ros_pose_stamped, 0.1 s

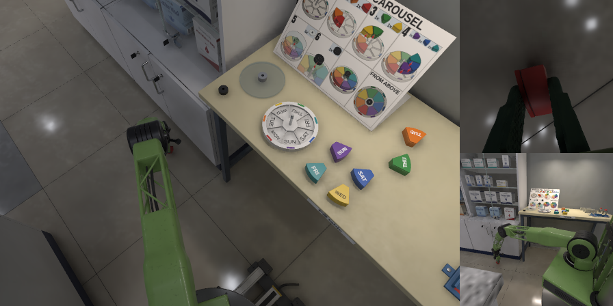R 1034 -10 36, 8 -1 -100, -99 16 -8, 26. Base. Camera 146 -162 1596, 43 -10 -90, -30 -95 -3
pose: {position: {x: 1.0337, y: -0.0098, z: 0.0356}, orientation: {x: -0.649, y: 0.760, z: -0.026, w: 0.027}}
gripper: {position: 0.0261}
base: {forward: 0.0000, left: 0.0000, turn_left: 0.000}

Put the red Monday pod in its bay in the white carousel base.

pose: {position: {x: 1.0307, y: -0.0089, z: 0.0385}, orientation: {x: -0.667, y: 0.740, z: -0.062, w: 0.063}}
gripper: {position: 0.0220}
